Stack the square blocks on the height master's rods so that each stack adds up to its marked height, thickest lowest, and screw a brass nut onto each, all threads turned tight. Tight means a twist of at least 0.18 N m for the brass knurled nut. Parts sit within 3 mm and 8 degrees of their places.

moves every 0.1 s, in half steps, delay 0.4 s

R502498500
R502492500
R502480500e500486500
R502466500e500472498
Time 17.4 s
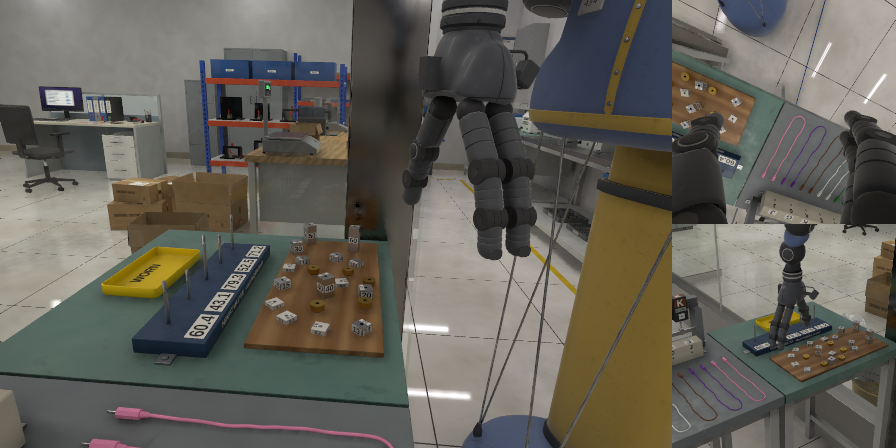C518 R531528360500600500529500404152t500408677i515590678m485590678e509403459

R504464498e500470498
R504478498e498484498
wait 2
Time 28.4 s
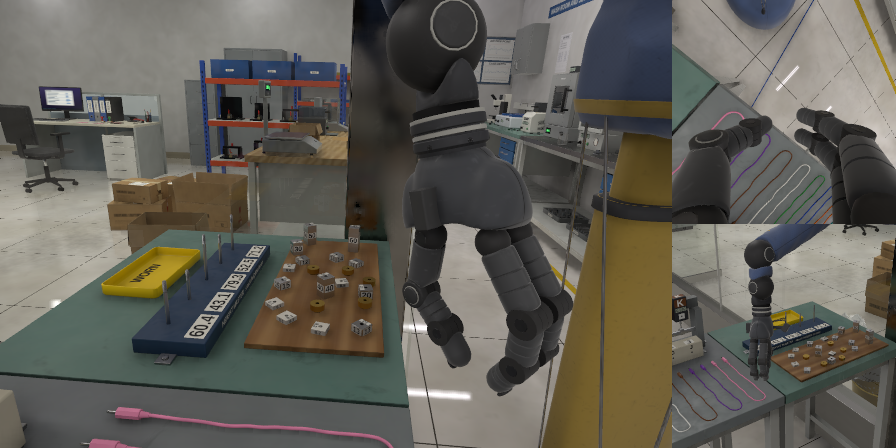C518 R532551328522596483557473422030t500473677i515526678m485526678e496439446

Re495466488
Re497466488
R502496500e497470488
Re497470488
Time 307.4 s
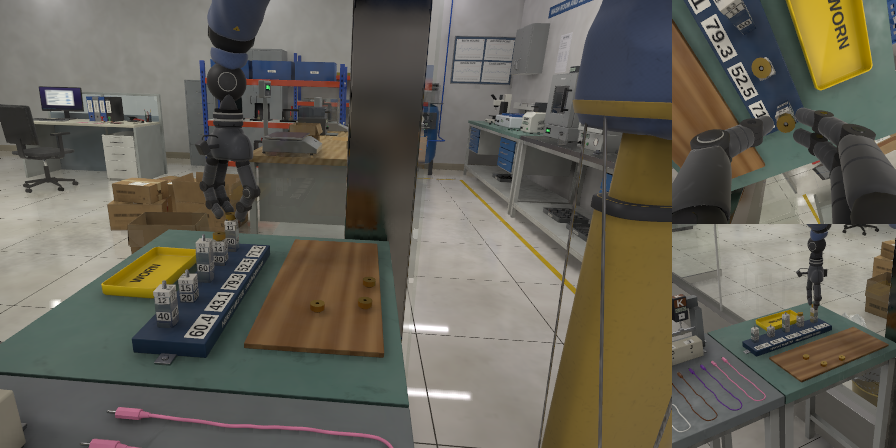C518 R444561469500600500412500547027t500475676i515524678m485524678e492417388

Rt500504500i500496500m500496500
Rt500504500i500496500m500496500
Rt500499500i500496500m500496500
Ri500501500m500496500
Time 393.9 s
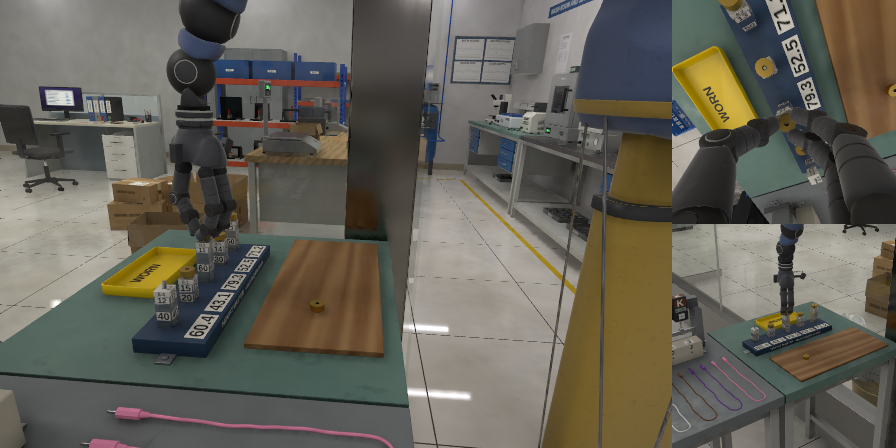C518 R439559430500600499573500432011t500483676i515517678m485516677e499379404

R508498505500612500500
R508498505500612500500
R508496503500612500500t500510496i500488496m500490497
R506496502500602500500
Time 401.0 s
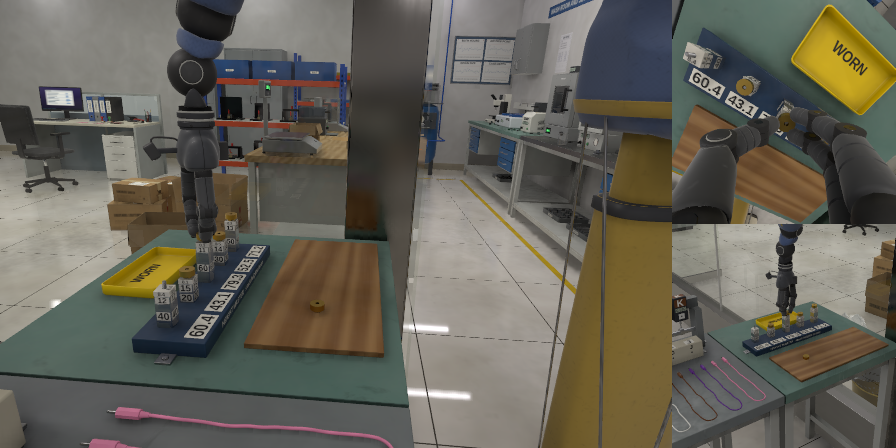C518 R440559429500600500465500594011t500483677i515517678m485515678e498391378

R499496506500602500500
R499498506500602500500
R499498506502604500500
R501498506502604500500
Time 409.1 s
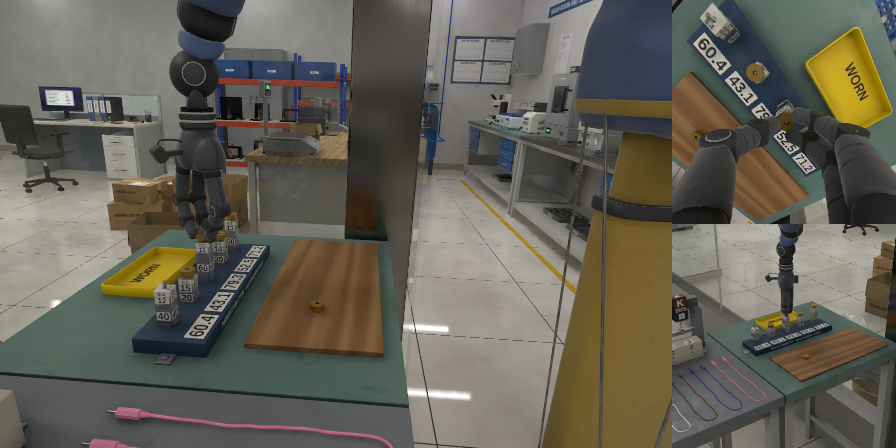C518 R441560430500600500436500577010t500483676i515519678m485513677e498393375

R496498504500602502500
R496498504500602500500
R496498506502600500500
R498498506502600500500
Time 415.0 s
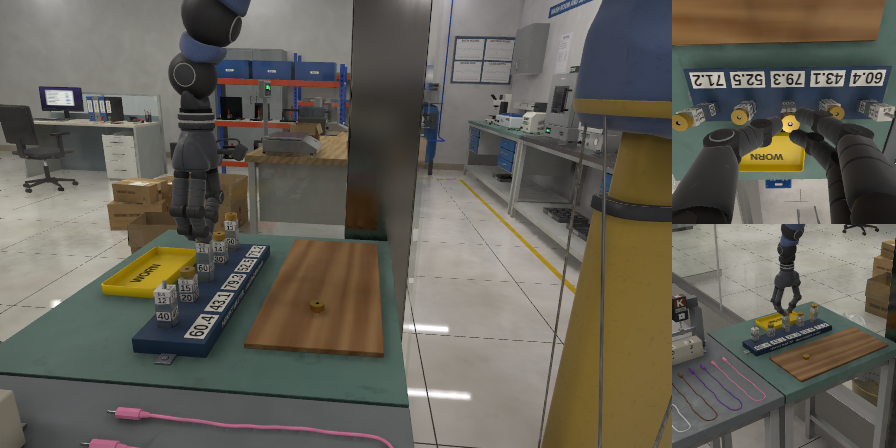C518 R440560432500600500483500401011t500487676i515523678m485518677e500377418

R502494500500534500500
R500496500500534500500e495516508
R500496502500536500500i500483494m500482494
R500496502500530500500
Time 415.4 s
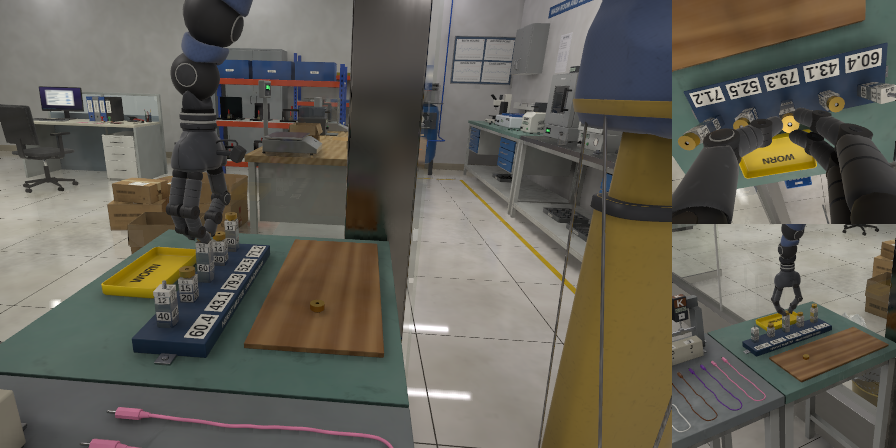C518 R440560431500600500461500408010t500487676i515521677m485518677e501376422

R498496502
Ri500485494m500480492
hold
hold
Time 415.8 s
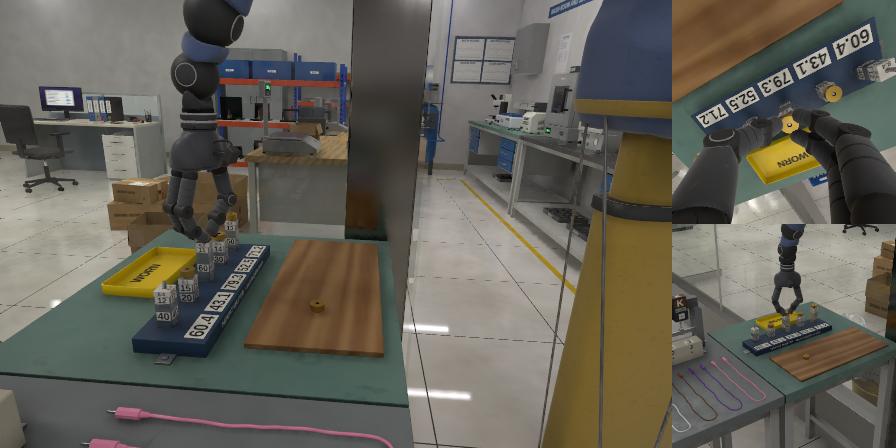C518 R441560431500600500440500420010t500487676i515520677m485520678e501376425

Rt500513494i500492497m500489496
Rt500501500i500499500m500499500
Rt500499500i500501500m500501500
Rt500498500i500503500m500503500
Rt500497499i500504500m500504500
Rt500490500i500507500m500507500
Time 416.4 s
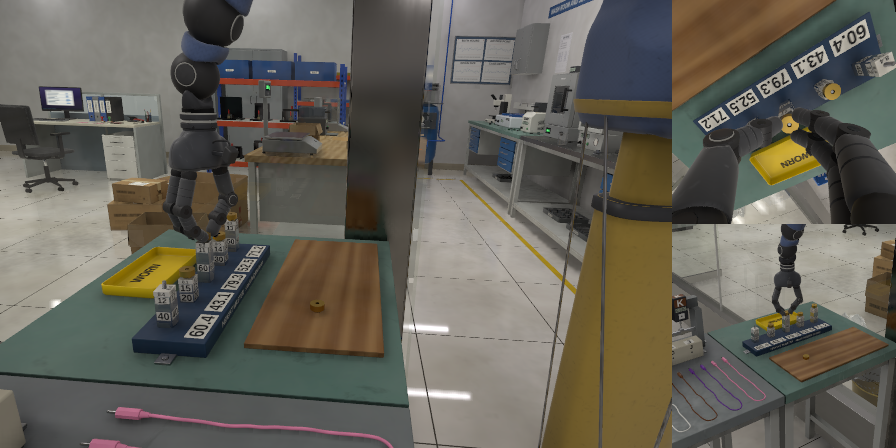C518 R441560431500600500438500421012t500486676i515520678m485521678e501376426

Rt500488500i500508500m500504500
Rt500491500i500507500m500501500
Rt500497500i500502500
Ri500497500
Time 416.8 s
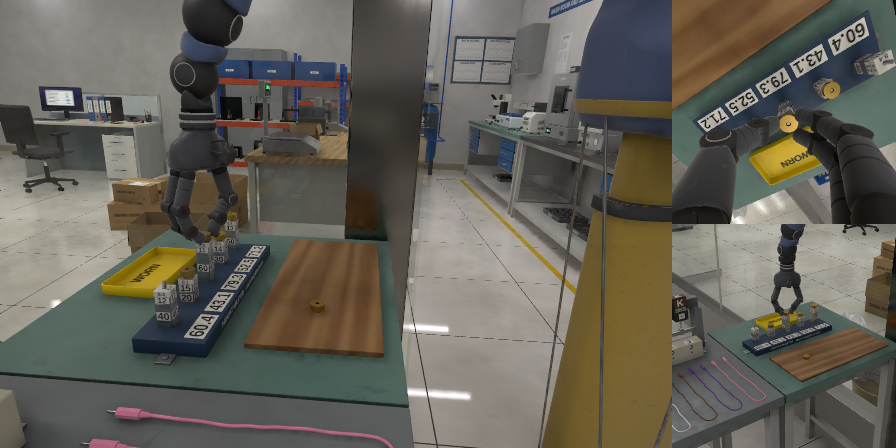C518 R440560431500600499437500422019t500482676i515524678m485524678e501376426

Ri500495500
hold
R502492500
R502480500
R504468500
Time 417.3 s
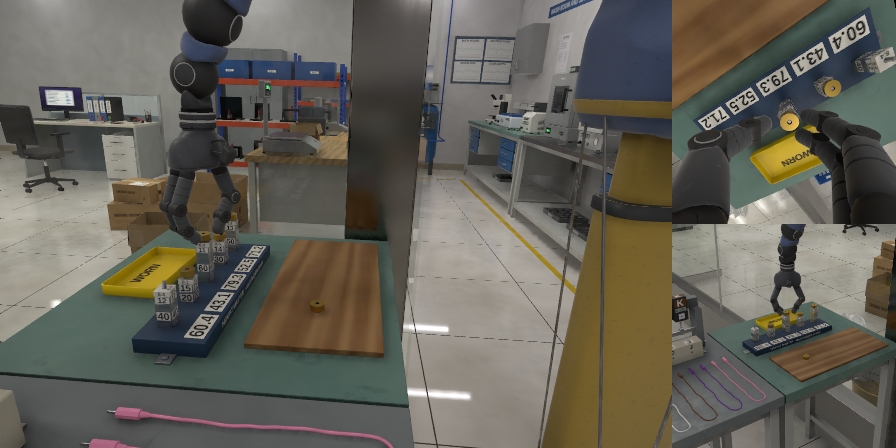C518 R440560432500600500437500422033t500473676i515530678m485526678e501376426

R506460499500498500500
R510464495500488500500
R521480490500472500500
R533496487502452500500
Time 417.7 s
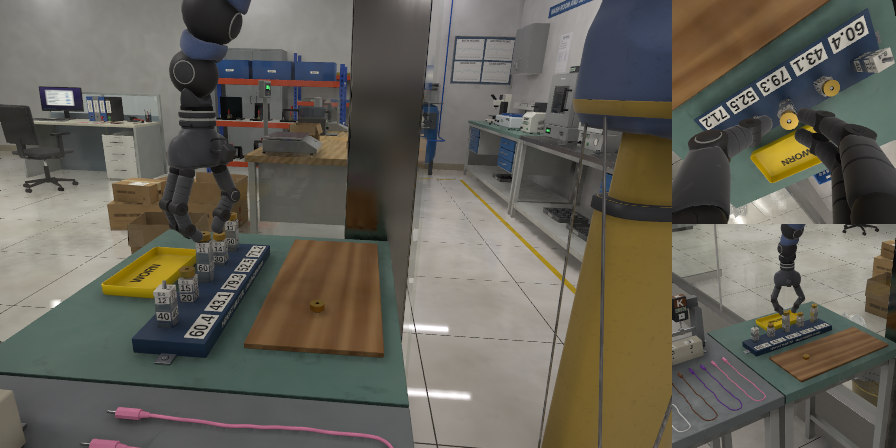C518 R440559431500600500437500422031t500473676i515526678m485526678e502375426

R546506480500434500500
R554510478500422500500
R558512477500416500500
R560516477500414500500
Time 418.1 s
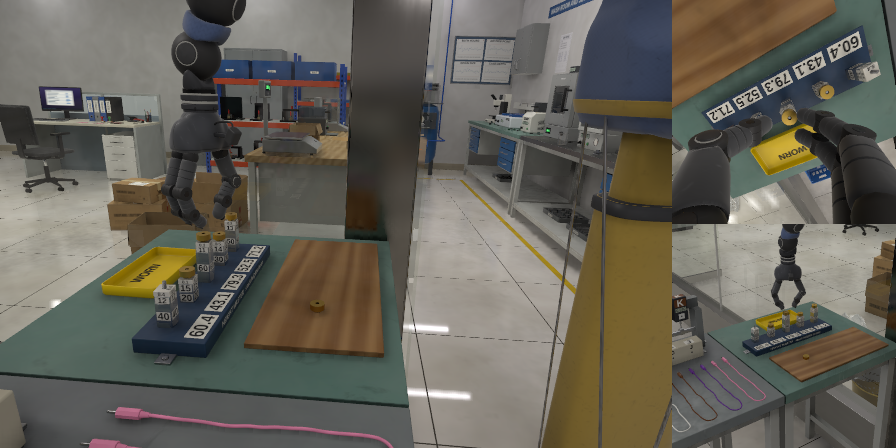C518 R443552431500600500445500416031t500473676i515526678m485526678e504369425

R560518475500414500500
R560518477500414500500
R560520477500414500500
R560520477500414500500
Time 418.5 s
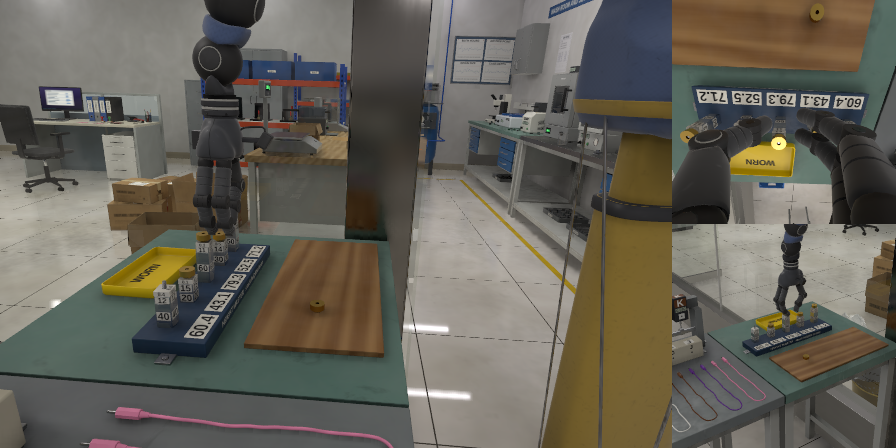C518 R453555426500600500498500400031t500473676i515526678m485526678e504367416

R560522479500414500500
R558522477500414500500
R560524479500414500500
R560524479500414500500
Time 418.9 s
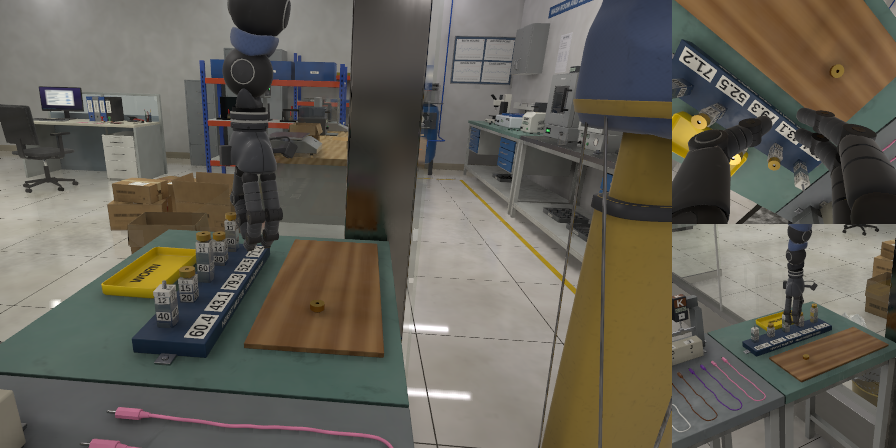C518 R466559421500600500559500419031t500473676i515526678m485526678e503368405

R560526477500414500500
R556526479500418500500
R548526484500430500500
R535522489500446500500
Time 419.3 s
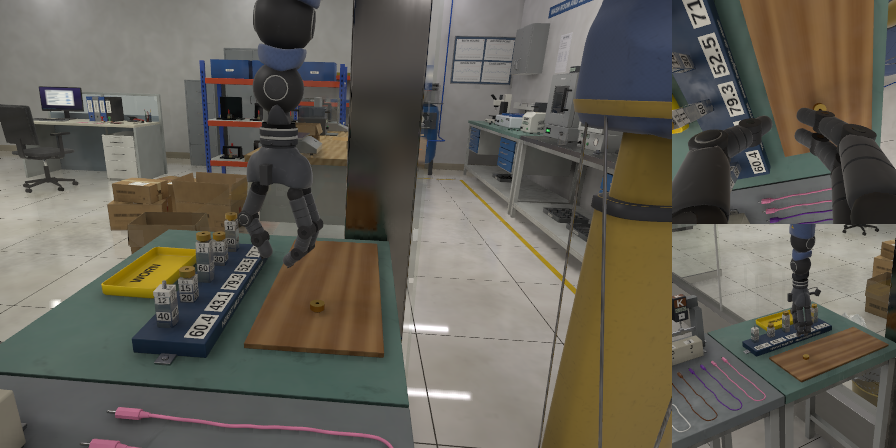C518 R480565416500600500598500479031t500473676i515526678m485526678e502372395

R525518492500466500500
R514510497500482500500
hold
hold
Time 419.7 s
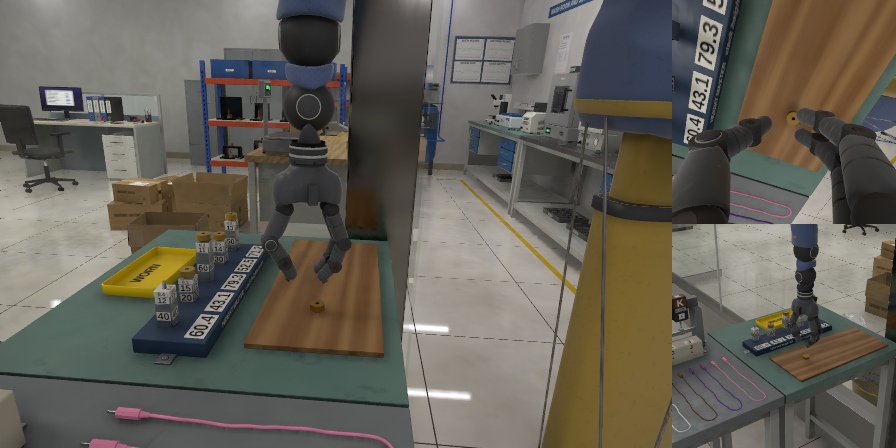C518 R490571411500600500594500534031t500473676i515526678m485526678e501377391

hold
hold
hold
hold
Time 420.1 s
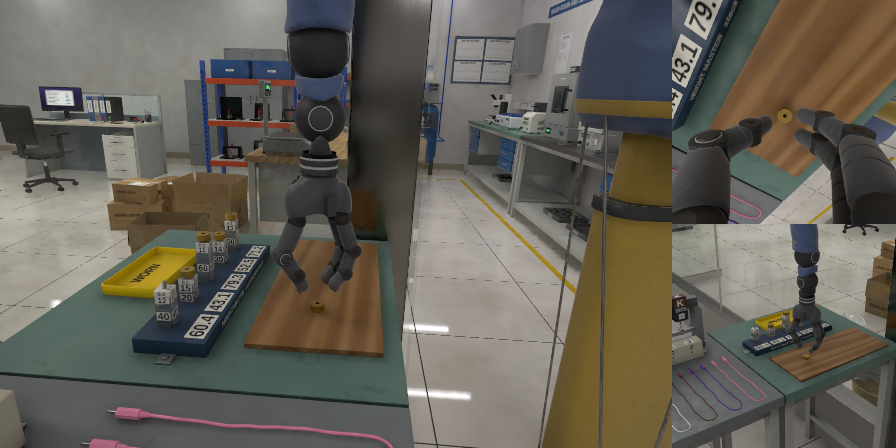C518 R493574411500600500589500546031t500473676i515526678m485526678e500378390

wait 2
R502512498
R500526496
R500536498
R502536500
R502528502
R502516502t500503500i500496500m500496500
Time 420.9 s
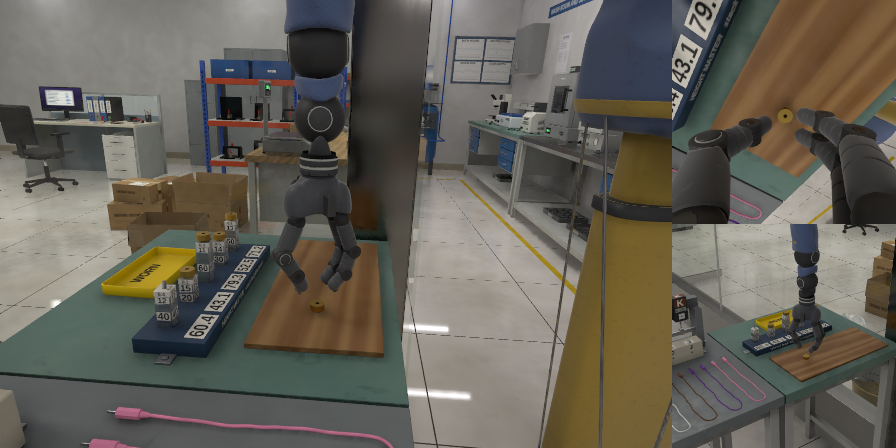C518 R493575410500600500589500545031t500473676i515526678m485526678e500379390

R504506502t500504500i500495500m500495500
Rt500504500i500495500m500495500
Rt500504500i500495500m500495500
R502498500t500504500i500495500m500495500
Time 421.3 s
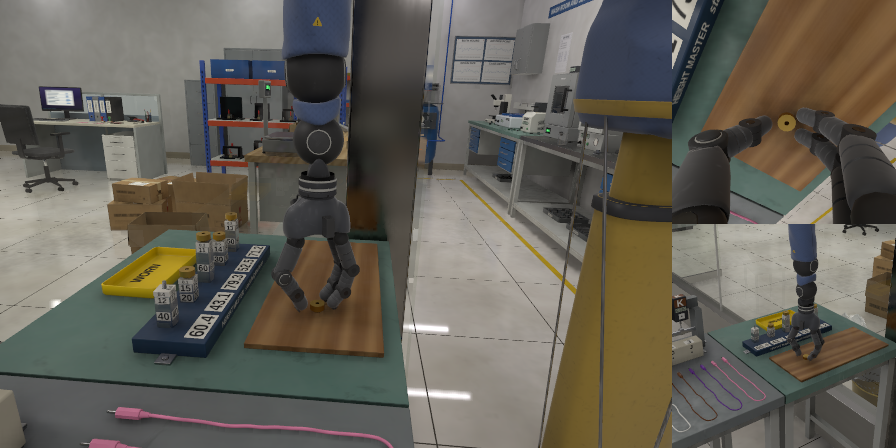C518 R492583410500600500589500545031t500473676i515526678m485526678e497387390

Rt500504500i500495500m500495500
Rt500504500i500495500m500495500
Rt500499500i500498500m500499500
Rt500504499i500497499m500497499
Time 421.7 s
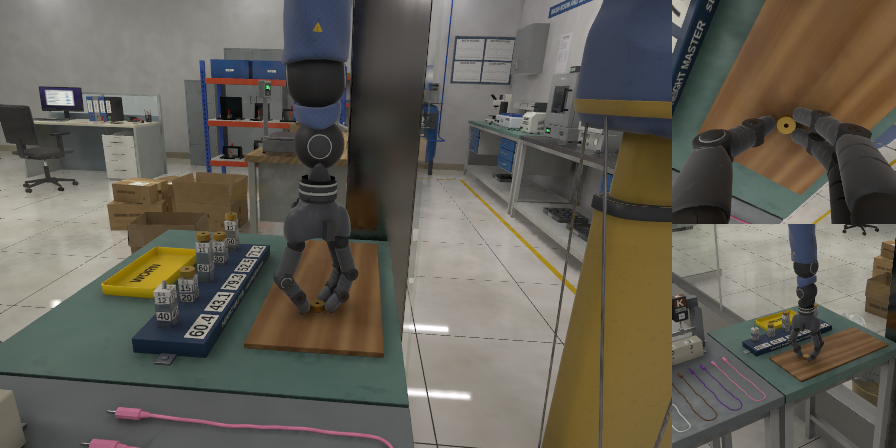C518 R493584410500600500589500545021t500477676i515521678m485521678e497388390

Rt500509496i500494497m500494497
Rt500513495i500491496m500491496
hold
Rm500491497
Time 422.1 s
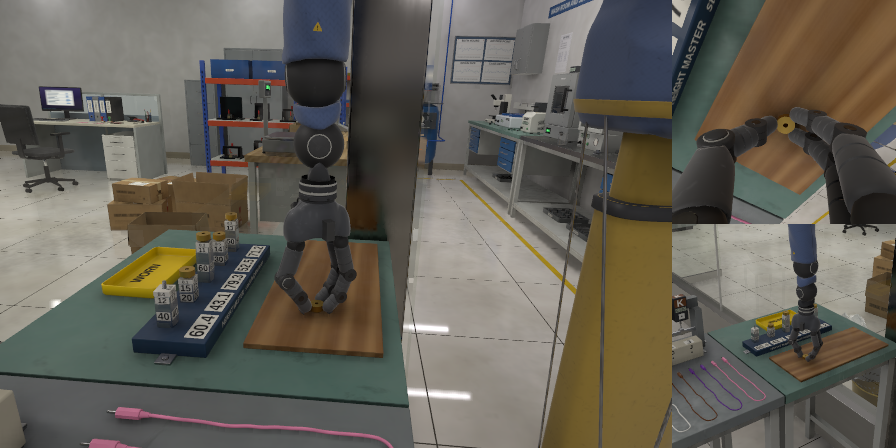C518 R493583410500600500589500545016t500479677i515517679m485517678e497388390

hold
hold
R502486500
R498472500500496500500
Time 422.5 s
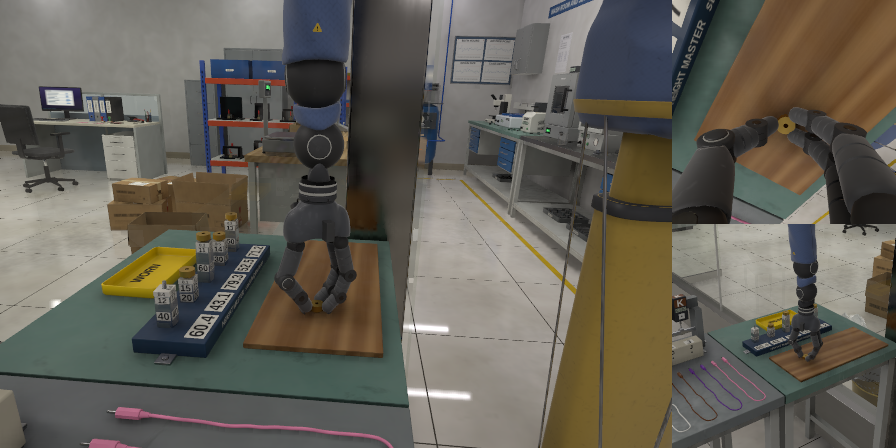C518 R493584410500600500589500545012t500481676i515516678m485516678e497388390

R486460497500480500500
R471454490500460500500
R453454484500440500500
R442456479500426500500
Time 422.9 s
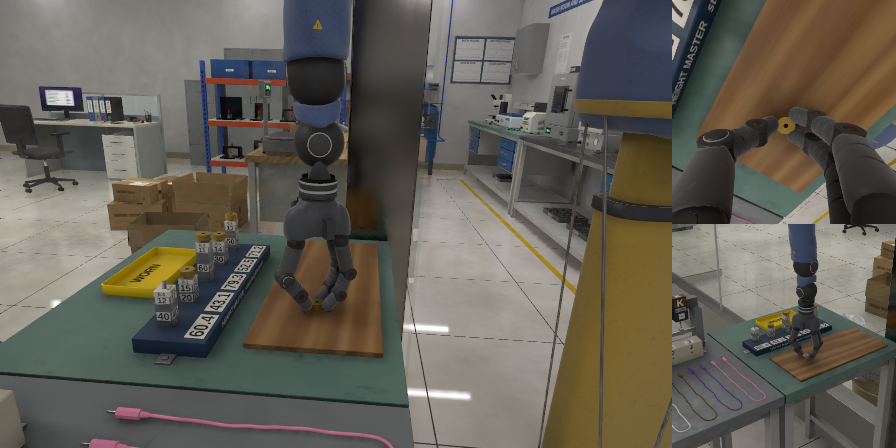C518 R492581410500600500589500546012t500481676i515516678m485516678e498386390

R436460477500416500500
R432464476500414500500
R434468476500414500500
R436470477500412502500
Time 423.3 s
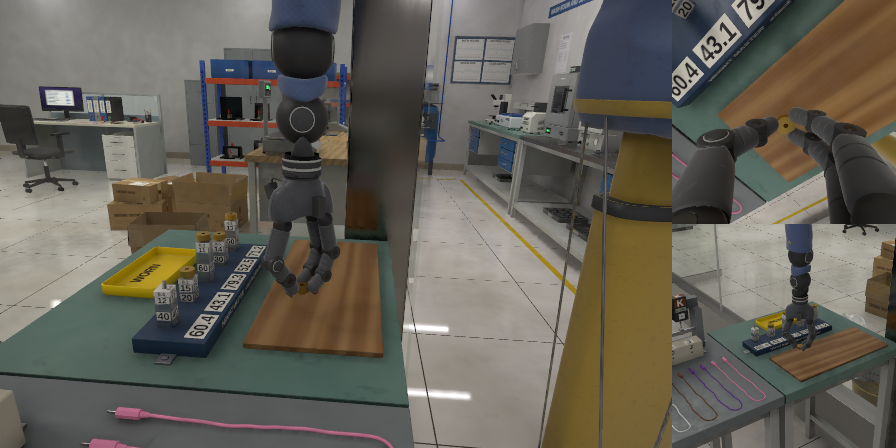C518 R485573407500600500568500573012t500481676i515516678m485516678e500379388

R434470478500412502500
R434472476500412500500
R434476476500414500500
R434478476500414502500
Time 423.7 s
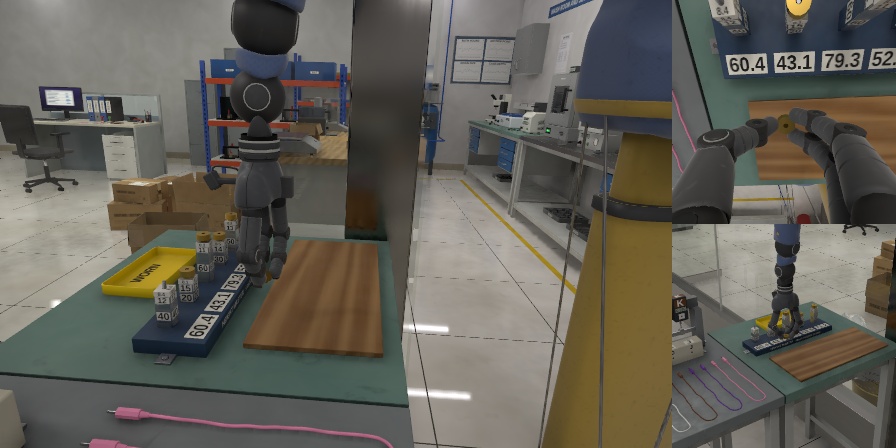C518 R470566402501600500511500599012t500481676i515516678m485516678e503375382

R434480478500414502500
R436484479500416502500
R443488481500424500500
R453492484498436500500
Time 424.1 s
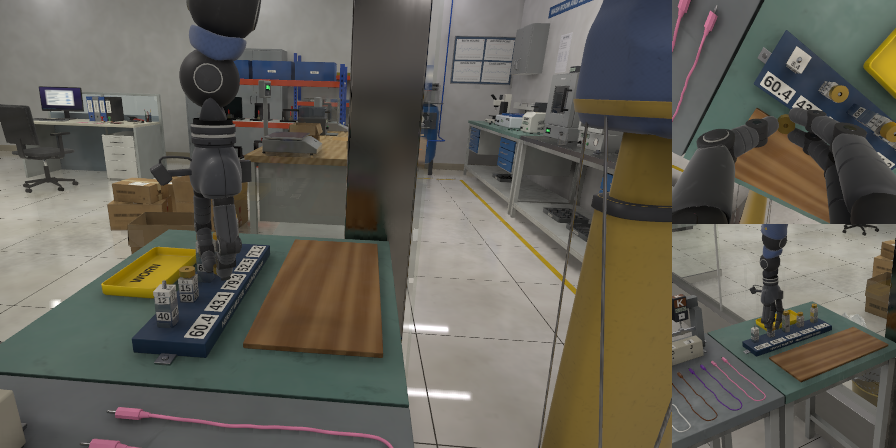C518 R455561397500600500448500585012t500481676i515516678m485516678e504375375

R469498491498456502500
R482502496500474502500
hold
hold
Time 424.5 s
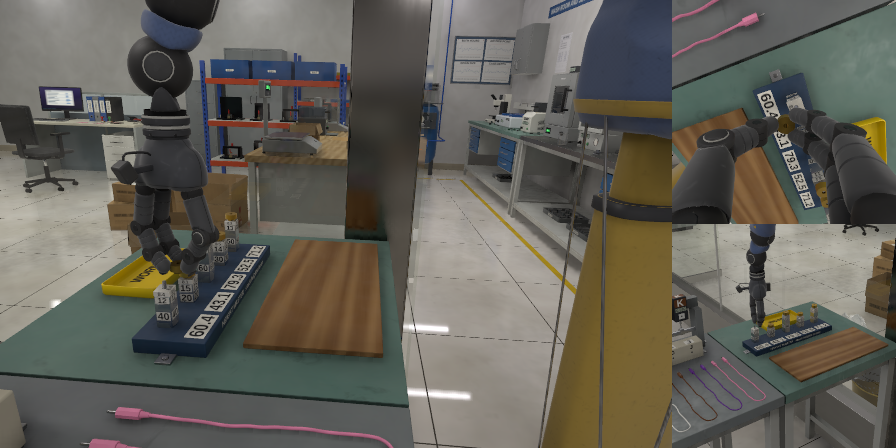C518 R441559392501600500409500541012t500481676i515516678m485516678e504379369

hold
R502498502
hold
R500502502500498500500
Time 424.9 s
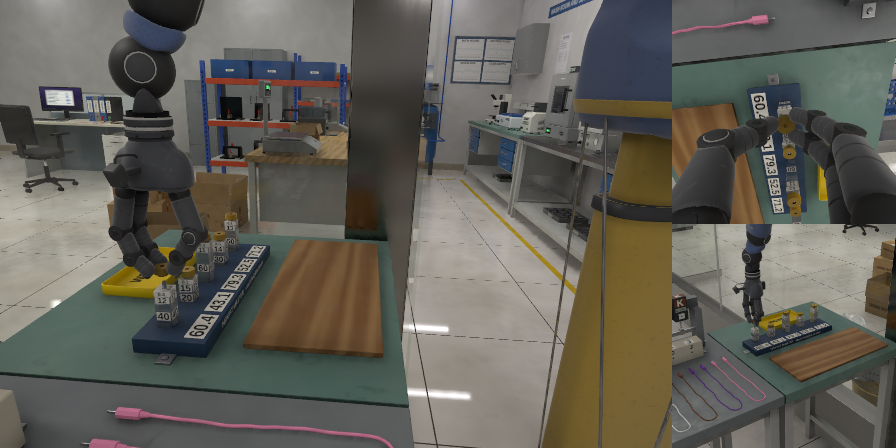C518 R437560391500600500403500525012t500481676i515516678m485516678e504382368

R500504502
hold
hold
R502496502
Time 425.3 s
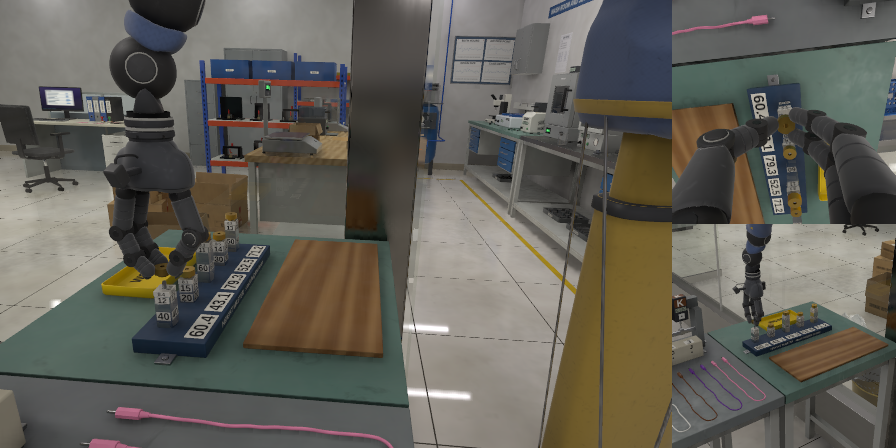C518 R437560391500600500403500525012t500481676i515516678m485516678e503383368

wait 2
R502500502
R502502504
R502502504
R502502502
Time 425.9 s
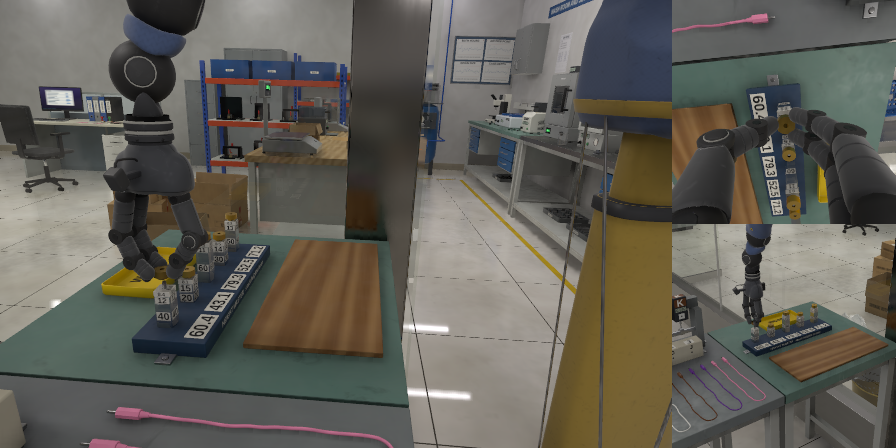C518 R437561391500600500403500524012t500481676i515516678m485516678e503383368

R502504502
R502504502
hold
hold
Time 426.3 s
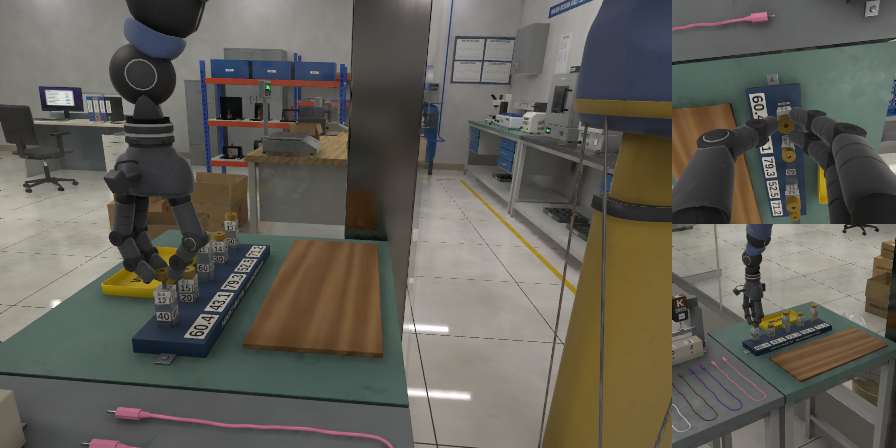C518 R437562391500600500403500524012t500481676i515516678m485516678e503384368

hold
R502500502
R502502502t500512495i500491497m500490496
R502502502
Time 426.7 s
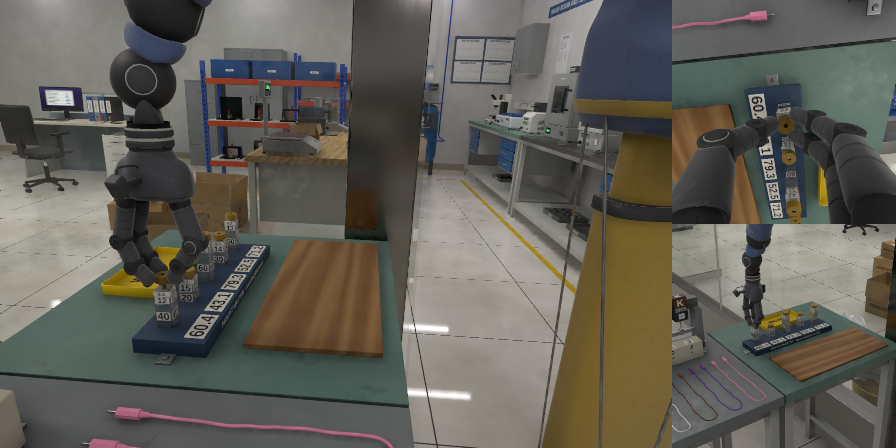C518 R437563391500600500403500524012t500481676i515516678m485516678e502385368

R502500502498506500500
R502498502498528500500
R502498502500554500500
R500496502500580500500
R500496502500598500500
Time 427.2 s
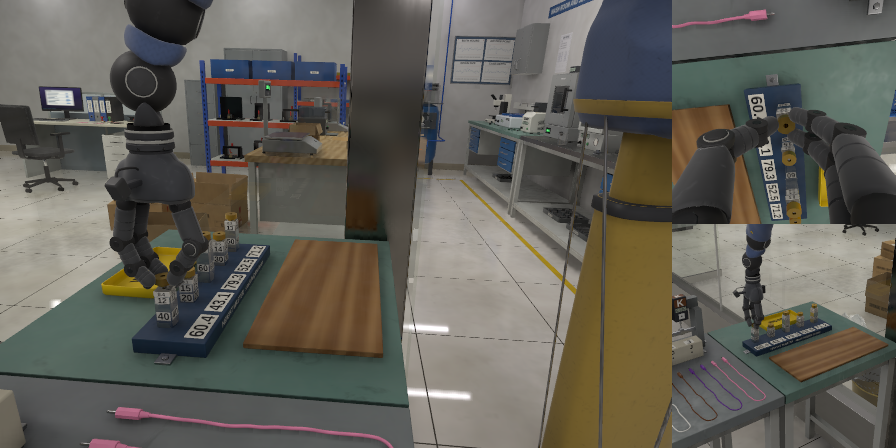C518 R437564391500600500403500524012t500482676i515515678m485516678e502386369

R500496502500606500500
R498496502500606500500
R498496502500606500500
R498496502500606500500
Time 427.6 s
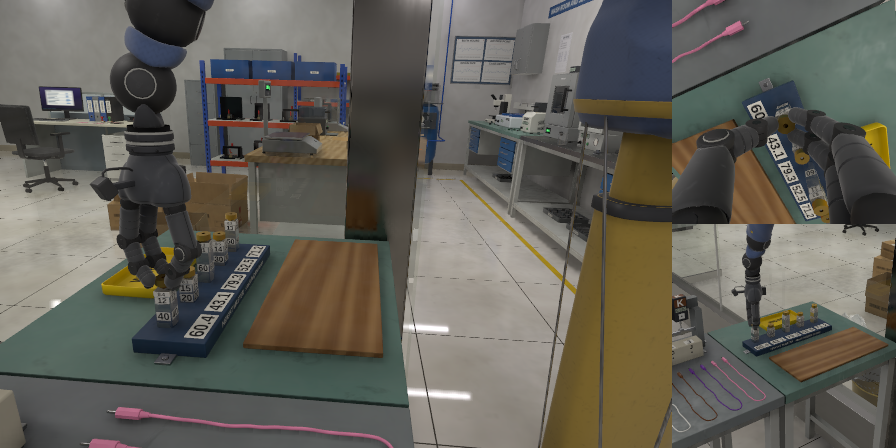C518 R437564391500600500419500558012t500481676i515515677m485516677e501384373

R498496504500606500500
R500496504500606502500
R500496504500606502500
R500496504500606500500
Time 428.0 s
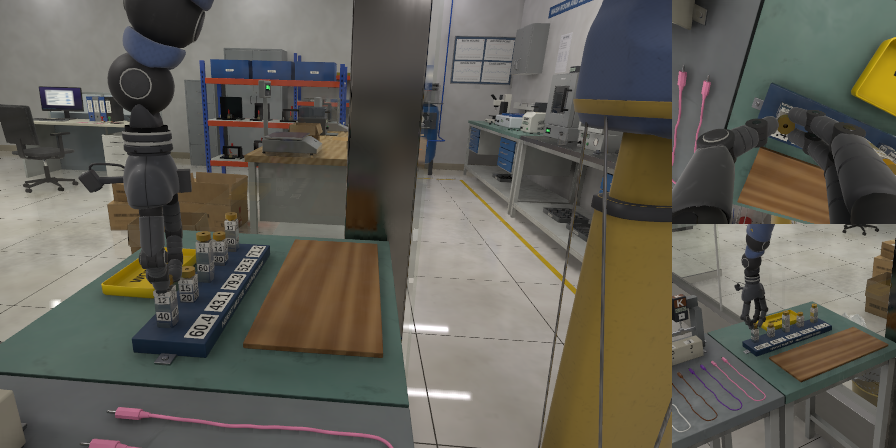C518 R437564391500600500484500599012t500481676i515515677m485516677e500382382

R499496506500604500500
R499496506500606500500
R501496506500606500500
R501496506500606500500
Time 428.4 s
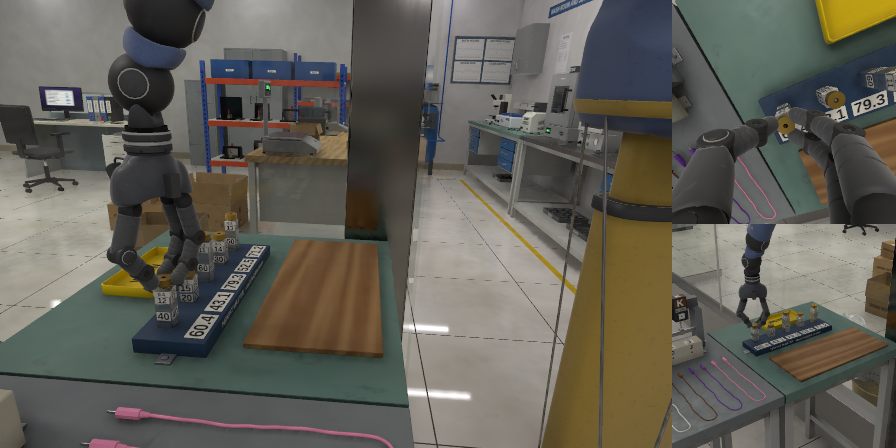C518 R436564391500600500560500580012t500481676i515515677m485516677e499381390

R501496506500606500500
R503496506500606500500
R503496506500606500500
R503496506500606500500e492526546
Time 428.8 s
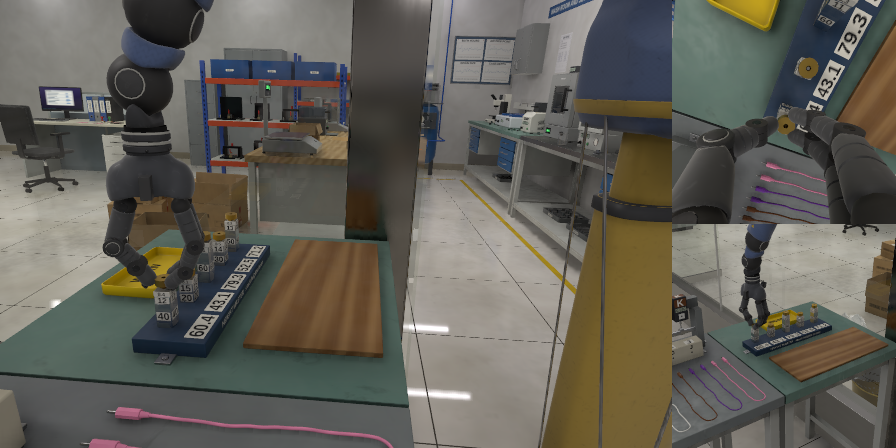C518 R436564391500600500600500504012t500481676i515515677m485516677e498381402

R503496506500606500500
R506496504500606500500
R506496504500606500500
R504496504502606500500
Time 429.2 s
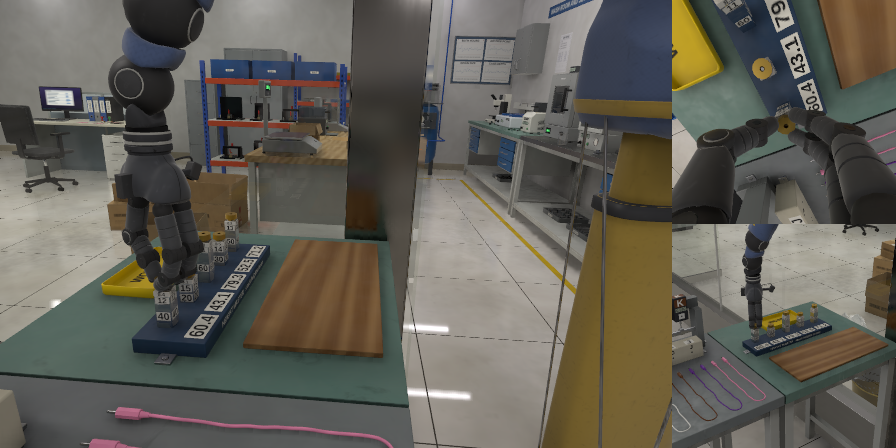C518 R436564391500600500579499439012t500482676i515515678m485516678e498382409

R504496504502606500500
R504496502500606500500
R504496504500604500500
R504496504500592500500
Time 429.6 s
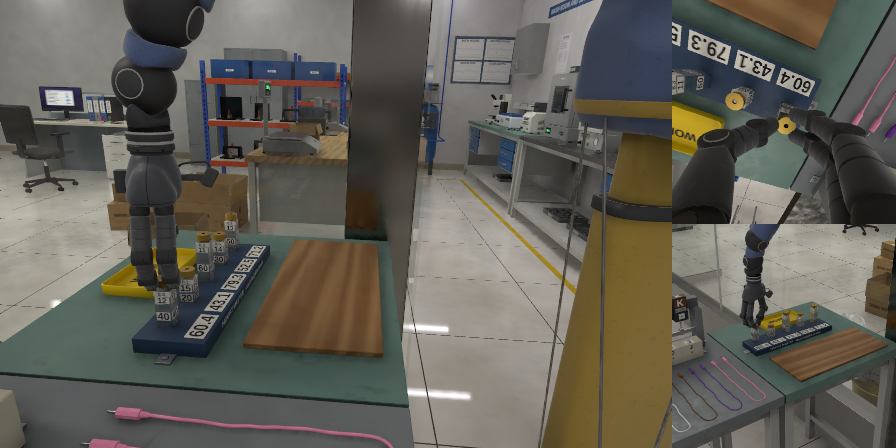C518 R437564391500600499512499401012t500482675i515515678m485517678e498385420

R502496504500576500500
R502496504500546500500
R501496506502518500500
hold
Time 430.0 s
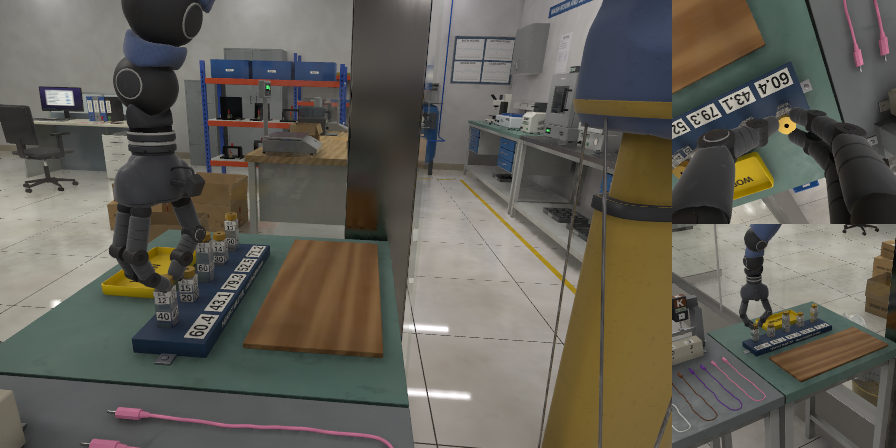C518 R437564391500600499432500427012t500482675i515516678m485517678e498390432

hold
Rt500507498i500494498m500493498
R501496506t500501500i500499500m500499500
Rt500499500i500501500m500501500
